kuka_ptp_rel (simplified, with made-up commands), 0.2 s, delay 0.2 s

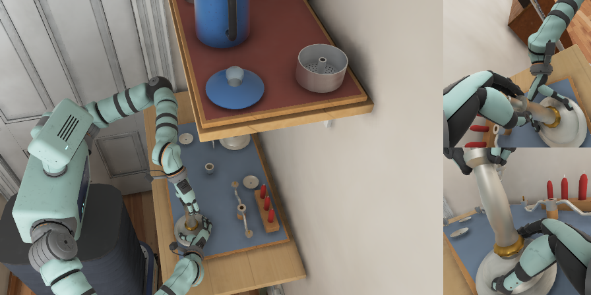R joints 50 64 -47 108 135 -39 16, 474 -83 35, -41 76 -50, 86 51 7, 81, tips 13 -7 102, 20 89 104, 5 90 105. L joints 116 41 -76 105 103 -70 63, 470 -82 167, 0 1 -100, -61 79 1, 26, tips 13 -21 104, 20 -59 105, 5 -60 105. Torso joints 166. Base. Camera 571 -737 1273, 1 63 -78, 100 -5 -3

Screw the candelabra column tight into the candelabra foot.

R: GRIP(80.5)
L: PTP_REL {A1 -3.78, A2 -5.10, A3 5.66, A4 -10.60, A5 16.30, A6 -11.10, A7 -27.52}
L: GRIP(11.1)
